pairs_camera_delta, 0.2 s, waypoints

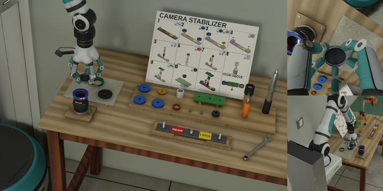R -226 -73 1862, -6 79 61, 65 -43 62, 53, tips 0 -34 146, 33 -11 146, 21 28 146, -20 28 146, -32 -11 146. Camera 2001, 5 -79 -61

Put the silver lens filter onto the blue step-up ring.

position x=-4 y=+12 z=-59 rotation rx=+2.4 ry=-33.4 rz=-25.9 grip=-14 thumb thumb_x=+0 thumb_y=+7 thumb_z=-2 index index_x=-11 index_y=+4 index_z=-4 middle middle_x=-8 middle_y=-9 middle_z=-4 ring ring_x=+7 ring_y=-10 ring_z=-4 little little_x=+13 little_y=+4 little_z=-4
